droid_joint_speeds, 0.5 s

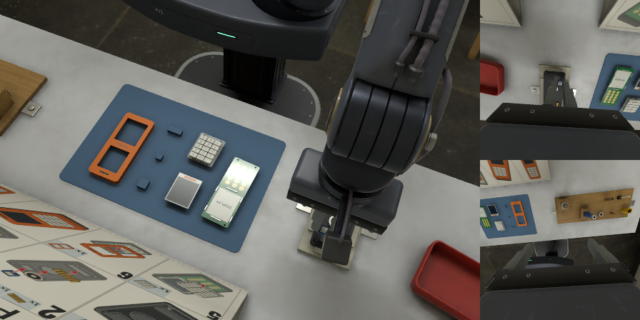R joints -29 14 -10 85 -16 88 21, 427 -162 1075, 0 0 -100, 0 -100 0, 110. L joints 7 30 -8 93 -19 54 -3, 481 339 844, 0 0 -100, 2 -100 0, 11. Torso joints 436. Camera 735 313 1386, -47 -18 -87, -40 91 3

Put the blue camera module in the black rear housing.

[0.00, 0.00, 0.00, 0.00, 0.00, 0.00, 0.00, 0.00, 0.04, 0.03, -0.01, 0.00, 0.00, -0.04, -0.03, 0.92, 0.000]
